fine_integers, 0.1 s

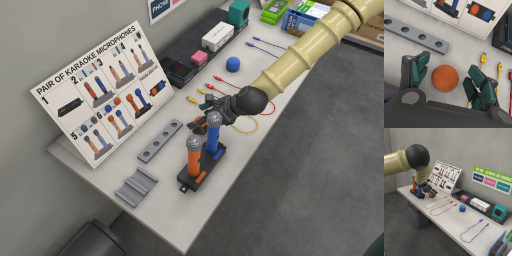R 776 54 50, 61 30 -73, 44 -90 -1, 82. Base. Camera 287 469 815, 49 -38 -79, -61 -79 1
77597,5398,4971,-27007,-6216,-10674,8202,0,0,0

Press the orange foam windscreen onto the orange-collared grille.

77592,5392,3802,-26991,-6218,-10694,8202,-6,2,-4
